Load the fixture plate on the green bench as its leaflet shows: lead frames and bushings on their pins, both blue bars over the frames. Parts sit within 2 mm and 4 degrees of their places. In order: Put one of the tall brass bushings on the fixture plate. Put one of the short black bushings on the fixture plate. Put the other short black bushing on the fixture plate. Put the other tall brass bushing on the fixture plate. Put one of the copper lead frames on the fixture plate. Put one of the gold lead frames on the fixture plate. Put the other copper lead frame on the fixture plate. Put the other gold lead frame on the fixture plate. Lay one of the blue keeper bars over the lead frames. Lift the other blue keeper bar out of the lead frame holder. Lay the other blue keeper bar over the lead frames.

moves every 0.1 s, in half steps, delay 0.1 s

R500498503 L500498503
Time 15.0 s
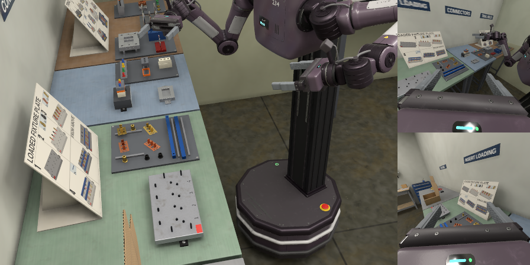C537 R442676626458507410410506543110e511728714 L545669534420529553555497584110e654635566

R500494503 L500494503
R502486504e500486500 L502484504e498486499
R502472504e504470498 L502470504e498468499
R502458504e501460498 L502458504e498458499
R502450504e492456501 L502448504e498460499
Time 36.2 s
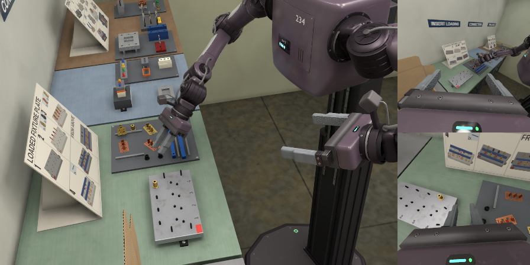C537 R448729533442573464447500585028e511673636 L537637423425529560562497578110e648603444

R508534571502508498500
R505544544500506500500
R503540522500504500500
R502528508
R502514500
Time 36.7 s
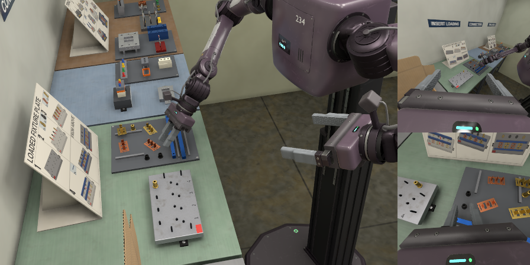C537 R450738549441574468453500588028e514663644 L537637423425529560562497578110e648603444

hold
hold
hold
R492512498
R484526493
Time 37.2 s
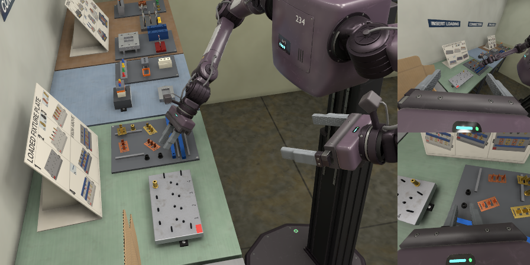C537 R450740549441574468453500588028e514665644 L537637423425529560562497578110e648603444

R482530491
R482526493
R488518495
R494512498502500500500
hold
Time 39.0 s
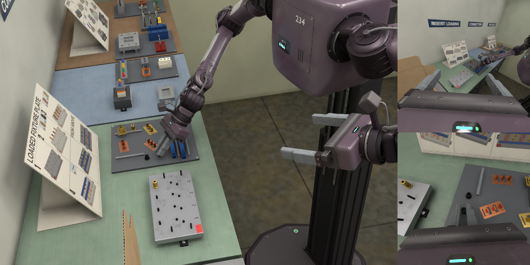C537 R445744546441574469453499588012e514671639 L536637423425529560562497578110e648603444

R502432458498492500500
R504446434500490500500
R505466414500490500500e487554443
R506482402500490500500
R506492402500490500500
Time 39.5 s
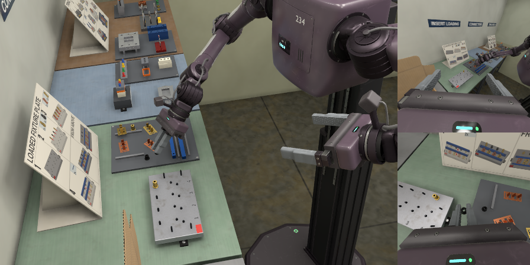C537 R446731529444574464446500584012e510675633 L536637423425529560562497578110e648603444

R506498402500490500500
R508500404500488500500
R507502406500488500500
R505506410498490500500
R504516424498492500500e488516433
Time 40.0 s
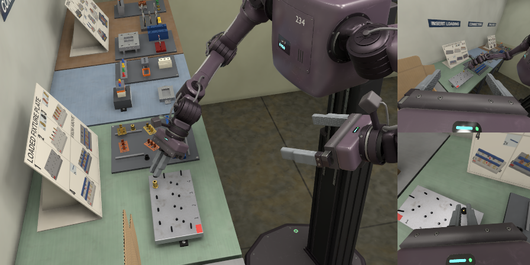C537 R447731501448575459438499578012e504686612 L537637422425529560562497578110e648603444

R505524444500492500500
R506524470
R500520494
R500512504
hold
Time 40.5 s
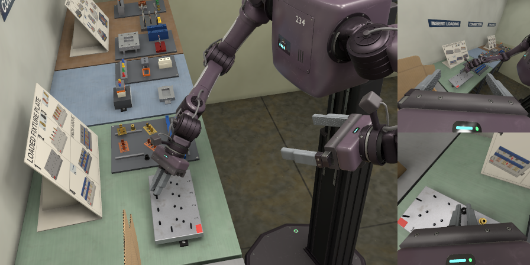C537 R447737491450575457434499575012e501688601 L537637422425529560562497578110e648603444

hold
hold
R502500502
R502502502
R502504502
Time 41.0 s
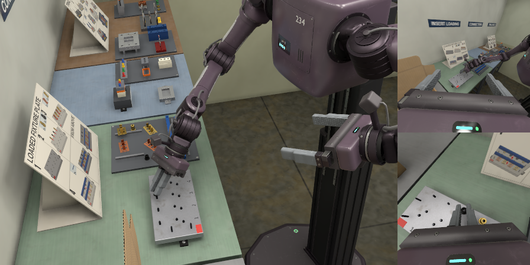C537 R447738491450575457434499575012e501688601 L537637422425529560562497578110e648603444

R502504502
R502506504
R500508504
R500508502
R502508502
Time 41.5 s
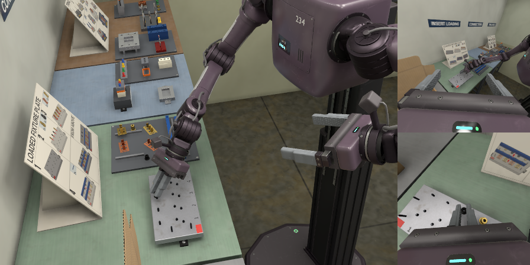C537 R447740491450575457434499576012e501688601 L537637422425529560562497578110e648603444

R502508502
R502508502
R502508502
hold
R502498502
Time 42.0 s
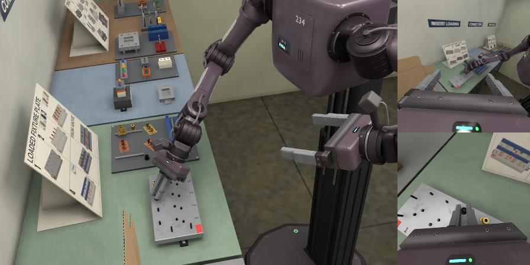C537 R447742491449575457434499576012e501688600 L537637422425529560562497578110e648603444

hold
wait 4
R502498504498500500511
hold
hold
hold
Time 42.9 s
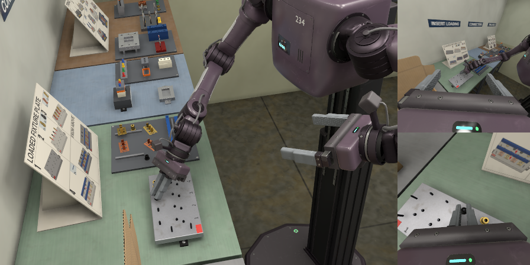C537 R447742491450574456434500576016e501688601 L537637422425529560562497578110e648603444

hold
R500482506
R497462510
R494454538500510500500
R488458575500524500505
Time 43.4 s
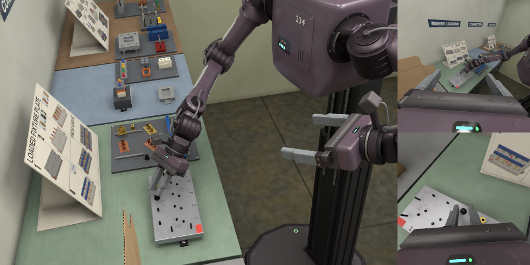C537 R447737492449574457435500576023e501687602 L537637422425529560562497578110e648603444

R486470599500532502500
R484486607500536502500e514482563
R483496611500538502500e517480559
R484500609500536502500
R484502607500536502500
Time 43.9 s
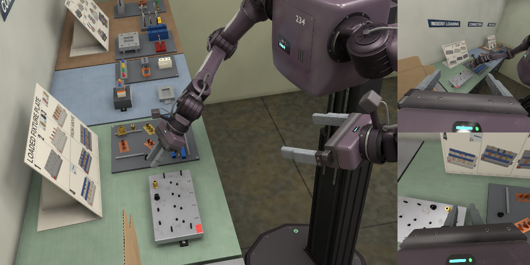C537 R443732520437574475462500593028e505683618 L537637423425529560562497578110e648603444

R484506609500536502500
R488518597500534502500
R491528578500530502500
R495532548500520502500
R497528520500510502500
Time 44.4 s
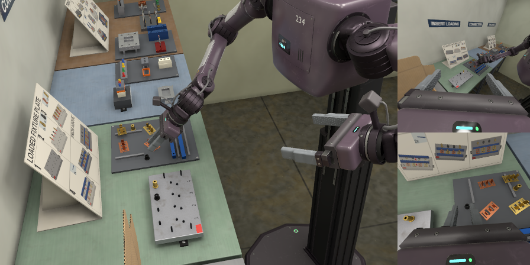C537 R439736545431573495492500600028e507675630 L537637423425529560562497578110e648603444

R500518506
hold
R502500502
R502500502
hold
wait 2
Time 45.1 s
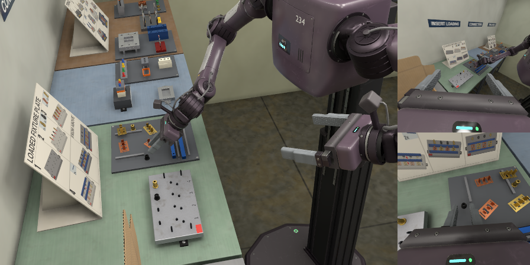C537 R439740546431572496495500600028e505675629 L537637423425529560562497578110e648603444

R500500500
hold
R502500502
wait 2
R492512502
R482526501
R480528501
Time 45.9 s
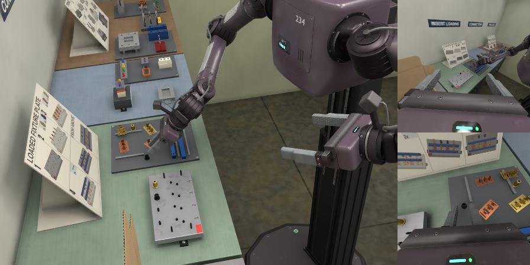C537 R438741546431572497495500600028e505676629 L537637423425529560562497578110e648603444

R482526503500500498500e507518486
R486518501e507516488
R494510502e502508492
R498504502
hold
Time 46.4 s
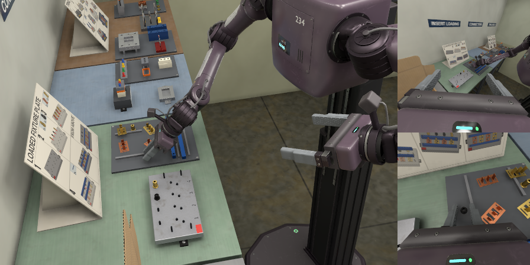C537 R433747545432573497495499600028e506679626 L536637422425529560562497578110e648603444

hold
R500498502500500500472
hold
hold
hold
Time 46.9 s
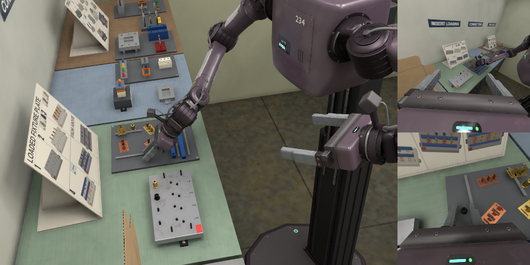C537 R433748545432573497495499600028e506679625 L537637422425529560562497578110e648603444

hold
hold
hold
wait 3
R502478502
R502454498500498500500
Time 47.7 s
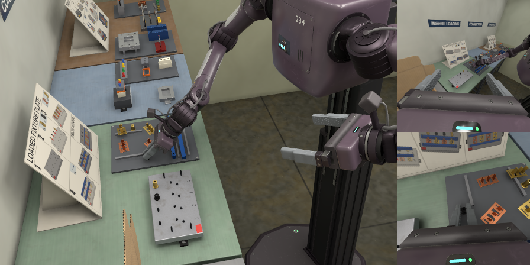C537 R433747545432573497495499600012e506679625 L537637422425529560562497578110e648603444

R505438480500490500500
R510432459500482500500
R516444433500476500500
R521466411498472500500
R524482401498470500500
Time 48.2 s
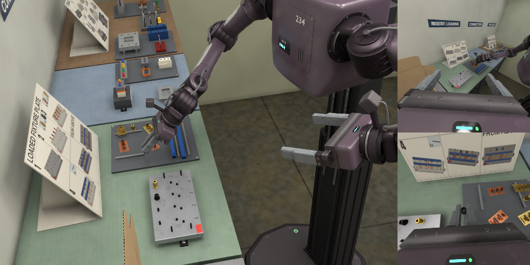C537 R436732533433573486479499598012e506679626 L537637423425529560562497578110e648603444

R526494401500470500500e487524447
R526498403500472500500e489524443
R528498401498472500500
R526498401498470500500
R526500403500470500500
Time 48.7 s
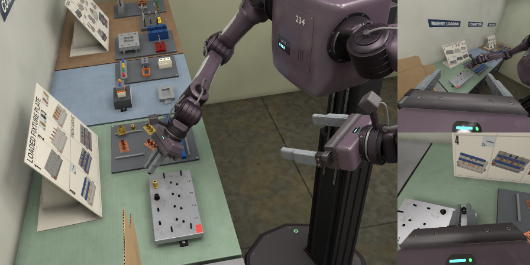C537 R443731505439573468453500588012e502684611 L537637422425529560562497578110e648603444

R528504403500472500500
R525506409498472500500e496514436
R523514423498476498500
R517522445498482498500
R510524473500488500500
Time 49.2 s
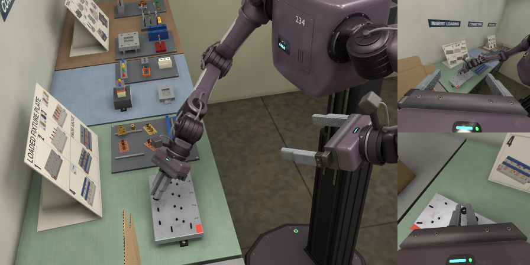C537 R449733480450573454433500574012e499688594 L537637422425529560562497578110e648603444

R504522494
R502512502
hold
hold
hold
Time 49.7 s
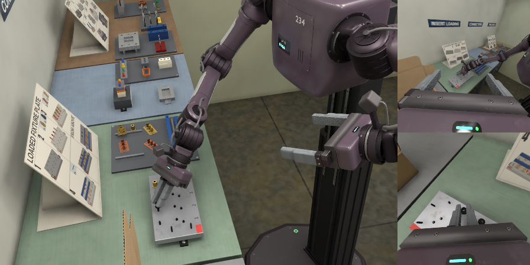C537 R450738478451573453430500572012e499688592 L537637423425529560562497578110e648603444

hold
R500498504
hold
hold
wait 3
R500502502498498502500
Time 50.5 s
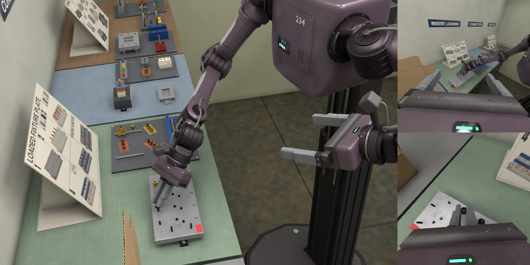C537 R450737478451573453430500572012e499688592 L537637422425529560562497578110e648603444

R500504502
R500506504500500500500
R502506504
R502508502
R502508502
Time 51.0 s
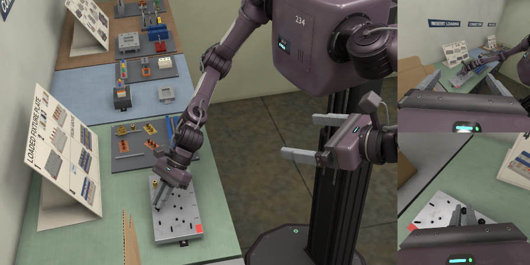C537 R450739478451573452430500571012e498688592 L537637422425529560562497578110e648603444

R502508504
R502508504
R502510504
R502508504
hold
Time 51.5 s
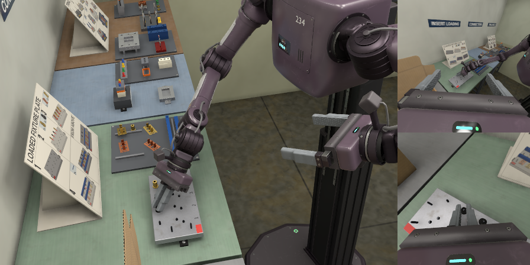C537 R450742478451573452430500571012e498688591 L537637422425529560562497578110e648603444

hold
R502500504500500500511
hold
hold
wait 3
R500484502
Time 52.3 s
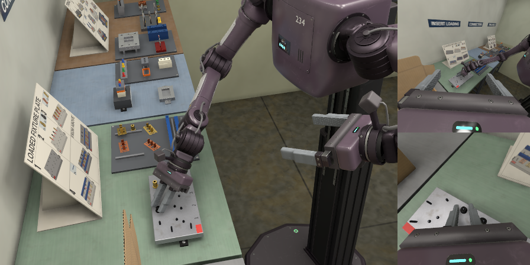C537 R450742478451573452430500571023e499688592 L537637422425529560562497578110e648603444

R500464506
R492454528500496500500
R484456561500492500500
R477468587498488500505e508488575
R474484597498484500500e509482581
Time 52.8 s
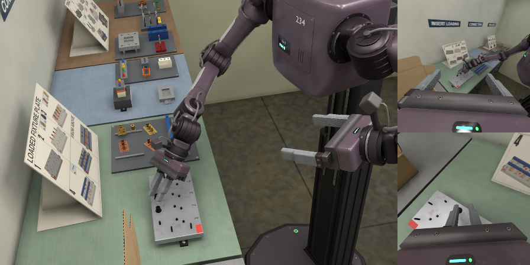C537 R448734484452573451428500569023e498686599 L537637422425529560562497578110e648603444

R474494601500484500500e505472580
R472498599500484500500e504462576
R472500599500484500500e504456574
R474498599498484500500e504454570
R474500599498484500500
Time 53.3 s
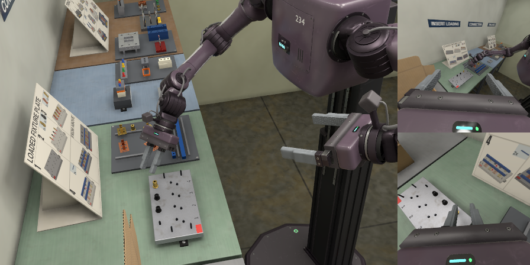C537 R440732511460572444418500558028e500677621 L537637423425529560562497578110e648603444

R474498601500484500500
R472498601500484500500
R474500601498484500500
R474500599498484500500
R474500599500484500500
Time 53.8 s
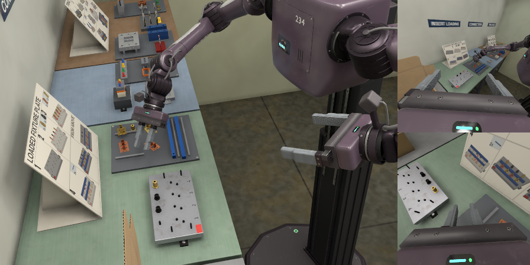C537 R433731539469572437410500544028e502663638 L537637423425529560562497578110e648603444

R474500599500484500500
R474500599498486500500
R474498599498486502500
R476498599500484502500
R474502599500484500500
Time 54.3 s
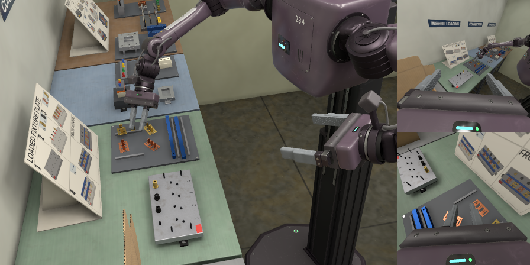C537 R425732566478571433405500531028e502651644 L536637423425529560562497578110e648603444

R474508597500484500500
R479516585500486500500
R484526567500488500500
R491530544500490500500
R497528520
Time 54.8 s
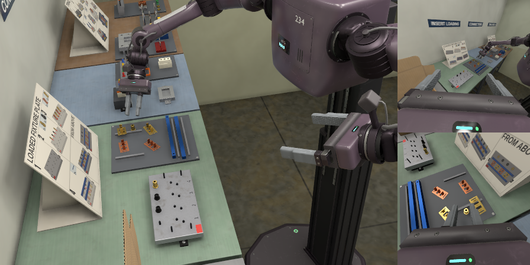C537 R419735590488570430401500517028e496651639 L536637423425529560562497578110e648603444

R502520504
hold
hold
hold
hold
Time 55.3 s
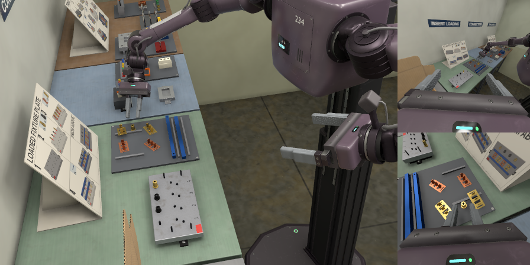C537 R418740593489570430401500515028e493653636 L536637423425529560562497578110e648603444

hold
hold
R502500498
hold
hold
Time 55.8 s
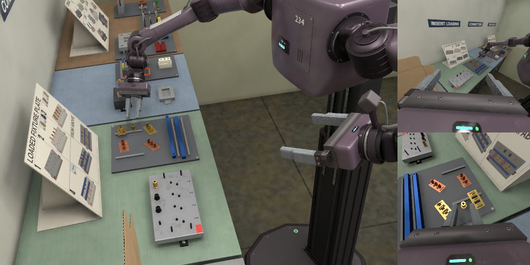C537 R418740593490571430401500515028e493654635 L536637423425529560562497578110e648603444

R504498500
hold
R502500498
R501508488e492498494
R501518478e490500491
R501522476e489506489
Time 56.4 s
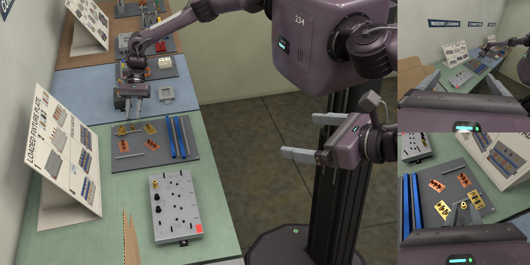C537 R418741591490571430401500515028e492653635 L536636423425529560562497578110e648603444

R501522480500498500500e489506483
R499514486e491502487
R500508492e494502492
R502504496e498502494
hold
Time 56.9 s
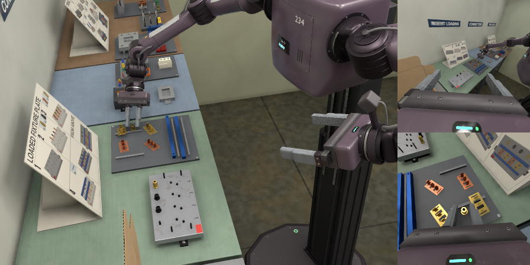C537 R417746586490571430401500514028e490654632 L536637423425529560562497578110e648603444

hold
R502498500500500500472
hold
hold
hold
hold
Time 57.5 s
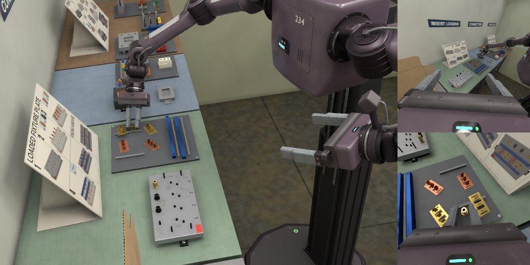C537 R417746586490571430401500514017e490654632 L536637423425529560562497578110e648603444

hold
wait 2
R502474500
R504450496500502502500
R511434479500506500500
R517430453500508500500
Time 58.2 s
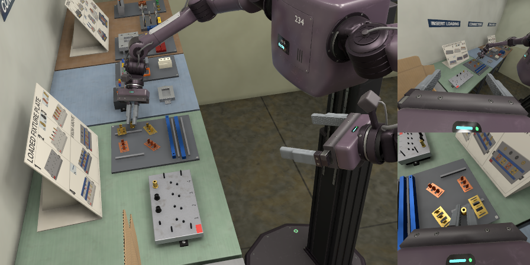C537 R417741586489571430401500515012e492652636 L536637423425529560562497578110e648603444

R522444429500510500500
R525468411498512500500
R528486401498514500500
R528494401500514500500
R530496402500514502500
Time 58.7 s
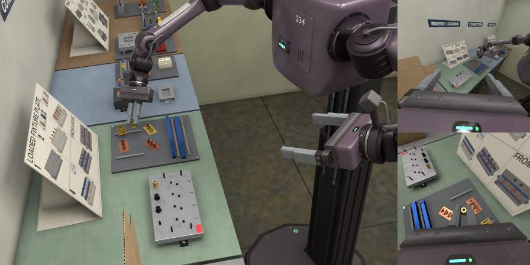C537 R423730566482571432403500525012e498647643 L537637423425529560562497578110e648603444

R530498404500514502500
R532498404498512500500
R530498404498512500500
R530500404500514500500
R530500404500514500500
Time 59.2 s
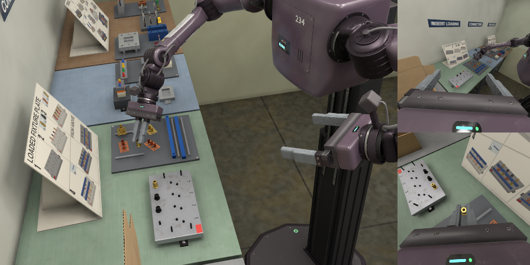C537 R431729538474570434407500537012e496655638 L537637423425529560562497578110e648603444

R528498403500512502500
R530496404500512502500
R530498406500514500500
R530498406500514500500
R530498406500512500500
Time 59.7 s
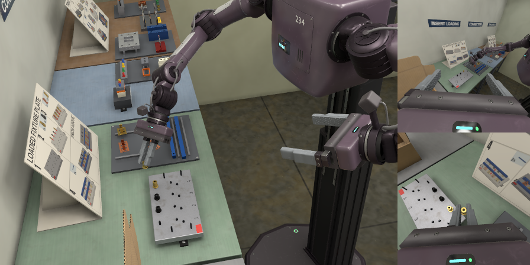C537 R439730511465570438413500549012e492668624 L536637423425529560562497578110e648603444

R530500404500512500500
R528498405500514500500
R530498406500514500500
R532500406500512500500
R529506410500512502500
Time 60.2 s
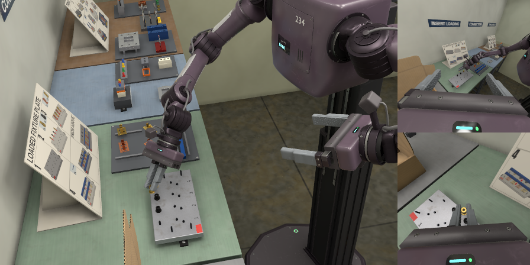C537 R446730483458571443420500560012e490679601 L537637422425529560562497578110e648603444

R524514425498512502500
R519522443498510500500
R510524471
R504522494
R502514504
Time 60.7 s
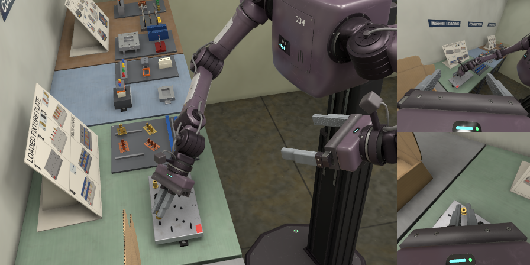C537 R452734464453571447426500567012e491682582 L537637422425529560562497578110e648603444

hold
hold
hold
R500498502500502500500
R500500502
